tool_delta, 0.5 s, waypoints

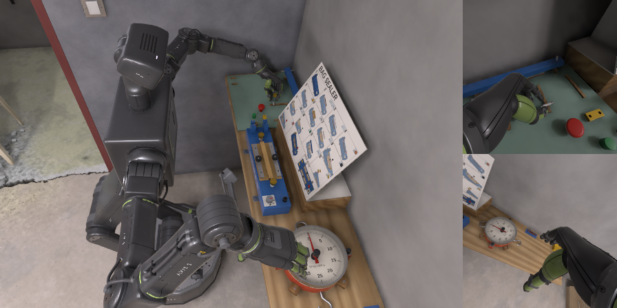R 97 666 258, 0 100 0, 100 0 5, 96, tips 15 -12 123, 21 106 124, 4 106 125, -13 107 122, -28 104 102. L 227 1063 1174, 4 86 -50, -100 0 -8, 6, tips 15 -31 124, 16 -60 125, 6 -44 73, -9 -41 65, -21 -39 59. Base. Camera 1095, 2 79 62, 100 -3 0

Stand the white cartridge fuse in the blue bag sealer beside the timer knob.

R500500500500500500500 L494501510500500500502t499500500i499497500m500500500r500501500l500500501 B500500500
